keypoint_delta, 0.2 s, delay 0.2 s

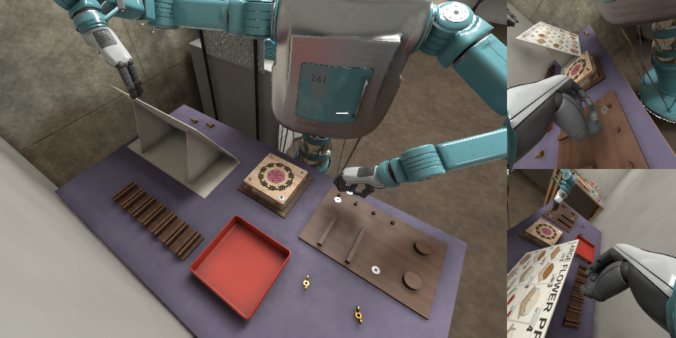R -312 331 544, -1 100 0, 62 0 -78, 19, tips 15 30 124, 21 64 126, 4 64 125. L 260 603 400, 0 100 0, 92 0 -40, 6, tips 18 -32 107, 18 -60 108, 7 -44 64. Base. Camera 656, -3 77 64, 100 3 0

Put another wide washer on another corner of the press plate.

R499500500498501504504501496t500500500i500500500m500500500 L419473559493501500506501501t500497498i501505498m500500500 B500500500
